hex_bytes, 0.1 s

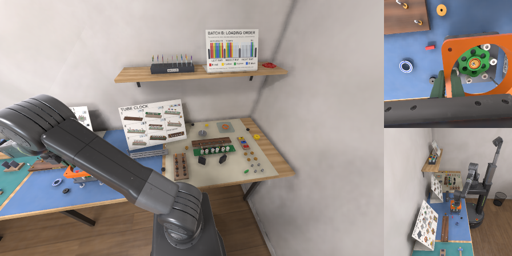R -631 595 375, 0 100 0, 99 0 14, 10. Base. Head -9 41. Camera 723, 0 66 75, 100 0 0

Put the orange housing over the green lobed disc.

8037F9821800800800FF8800800800800800
